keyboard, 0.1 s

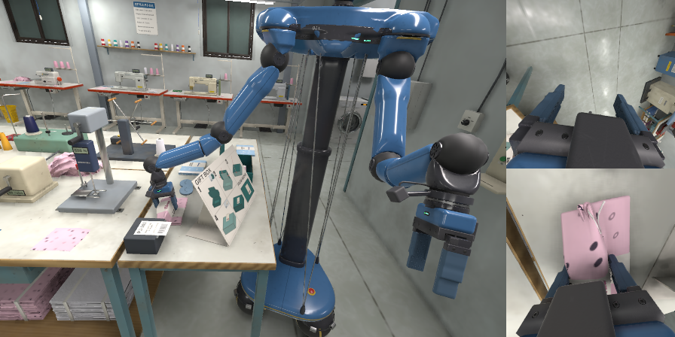R -352 665 888, 17 98 1, 98 -17 9, 66. L 344 336 294, -14 91 -40, -27 -42 -87, 94. Base. Camera 1487, 3 44 90, 100 -7 0

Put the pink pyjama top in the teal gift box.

R> a1 r15 w1 x2
